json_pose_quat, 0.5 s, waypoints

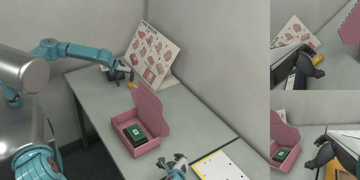R 530 -263 132, -7 76 -64, 99 -1 -11, 74, tips 15 2 124, 21 91 125, 4 91 125. L 609 275 127, -1 0 -100, -100 -4 1, 66, tips 15 -6 124, 21 -87 125, 4 -88 125. Base. Camera 124 -707 1037, 37 65 -66, 87 -49 0
{"right": {"position": [0.530, -0.263, 0.132], "rotation": [0.332, -0.661, -0.620, -0.262], "gripper": 0.074, "thumb": [0.015, 0.002, 0.124], "index": [0.021, 0.091, 0.125], "middle": [0.004, 0.091, 0.125]}, "left": {"position": [0.609, 0.275, 0.127], "rotation": [0.003, 0.722, -0.692, -0.003], "gripper": 0.066, "thumb": [0.015, -0.006, 0.124], "index": [0.021, -0.087, 0.125], "middle": [0.004, -0.088, 0.125]}, "base": [0.000, 0.000, 0.000]}

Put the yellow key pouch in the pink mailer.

{"right": {"position": [0.531, -0.263, 0.132], "thumb": [0.015, 0.003, 0.124]}, "left": {"position": [0.693, 0.324, 0.102], "rotation": [-0.001, 0.722, -0.692, -0.001], "index": [0.021, -0.088, 0.125]}}
